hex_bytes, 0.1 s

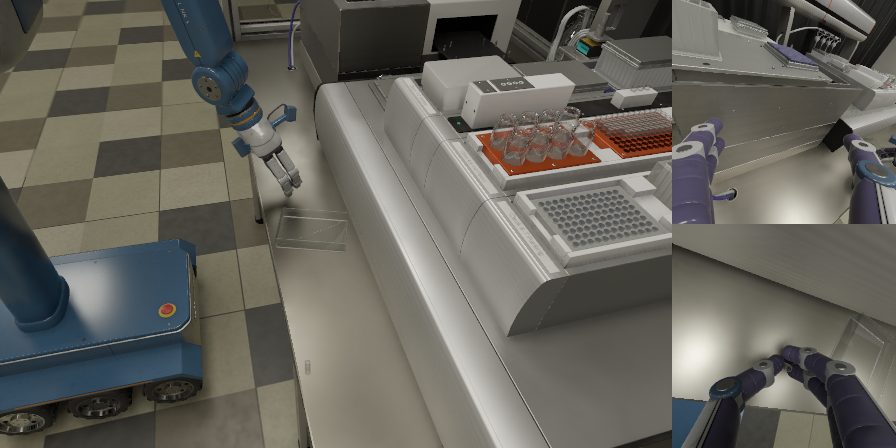R -74 560 677, 43 90 -4, 49 -27 -83, 0, tips 0 -8 146, 12 6 146, -12 11 147. L -138 333 1171, 87 36 -32, -25 -25 -94, 126, tips 0 75 145, 12 -74 147, -12 -74 147. Camera 589, 2 70 71, 100 -3 0

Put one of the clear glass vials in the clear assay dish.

8037FF7FB800800800FFF800800800800800800800800800800800800800800800000800800800800800800800800800
